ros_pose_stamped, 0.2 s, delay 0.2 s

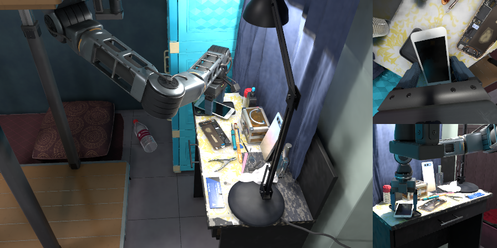R 789 17 21, 0 0 -100, -60 -80 0, 80. Camera 603 -993 864, 5 73 -68, 100 -7 1
pose: {position: {x: 0.7893, y: 0.0173, z: 0.0214}, orientation: {x: -0.948, y: 0.317, z: 0.000, w: 0.000}}
gripper: {position: 0.0795}

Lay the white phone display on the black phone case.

pose: {position: {x: 0.7892, y: 0.0166, z: 0.0293}, orientation: {x: -0.948, y: 0.317, z: 0.000, w: 0.000}}
